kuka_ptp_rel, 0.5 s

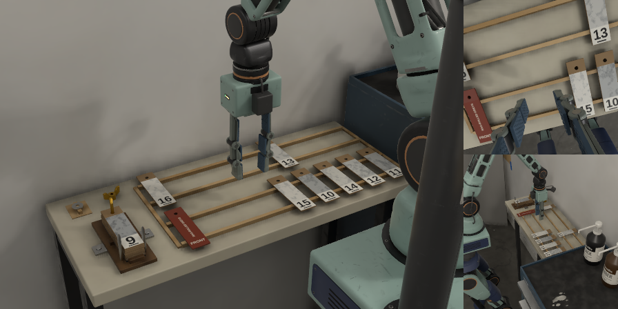R joints -8 25 0 118 0 37 8, 449 55 92, 0 0 -100, 0 -100 0, 44. Torso joints 396. Base. Camera -452 579 738, 76 -41 -51, -48 -88 -1

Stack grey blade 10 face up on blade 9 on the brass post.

PTP_REL {A1 13.94, A2 2.19, A3 -1.13, A4 1.53, A5 0.94, A6 -3.79, A7 -15.71}
